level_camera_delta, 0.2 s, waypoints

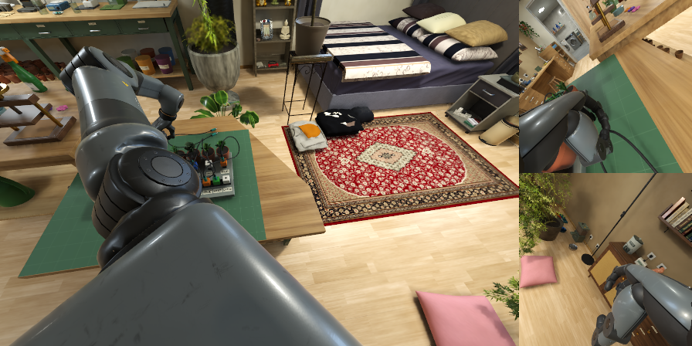R 480 326 -55, -1 100 -1, 58 0 -82, 28, tips 17 16 108, 27 77 109, 6 44 75, -13 40 67. L -430 571 598, 3 100 2, 93 -4 37, 0, tips 18 -38 108, 24 -50 109, 6 -45 63, -14 -43 56. Base. Head 43 54. Camera 623, 0 81 58, 100 0 0

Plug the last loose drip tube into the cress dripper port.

R500500500500500500501t500500500i500500500m500500500r500500500 L510464505502493493500t501487494i499512491m500500500r500500500 B500500500
